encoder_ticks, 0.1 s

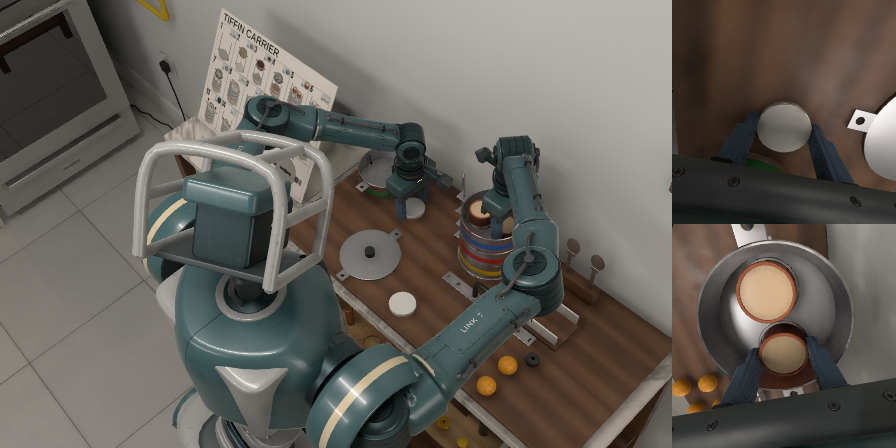R joints 93 6 -103 55 100 -81 -43, 575 -33 142, 1 0 -100, 100 2 1, 49. L joints 84 31 -108 71 92 -68 -50, 549 205 24, 0 0 -100, -100 1 0, 55. Torso joints 383. Base. Camera -217 -587 1378, 36 51 -78, 74 -67 -10
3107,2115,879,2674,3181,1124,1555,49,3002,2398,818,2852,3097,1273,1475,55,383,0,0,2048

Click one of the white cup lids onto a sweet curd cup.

3107,2115,879,2674,3180,1124,1556,64,3002,2398,818,2852,3097,1273,1475,45,383,0,0,2048
